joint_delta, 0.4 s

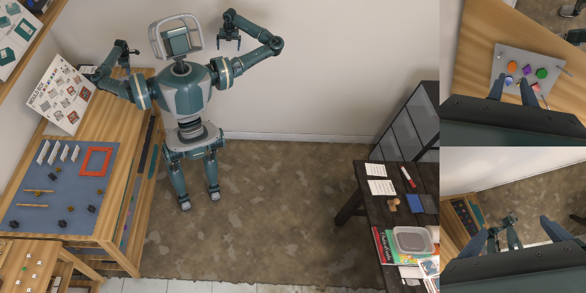R joints 147 80 -125 121 -71 103 -117, 331 -357 287, 1 1 -100, -39 -92 -1, 110. L joints 70 37 -69 74 -109 94 -65, 558 251 92, 1 1 -100, -99 16 -1, 32. Torso joints 389. Base. Camera -1104 204 1402, 55 -19 -81, -33 -94 0

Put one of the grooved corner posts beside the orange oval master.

L466663540656543522618508 B500500500
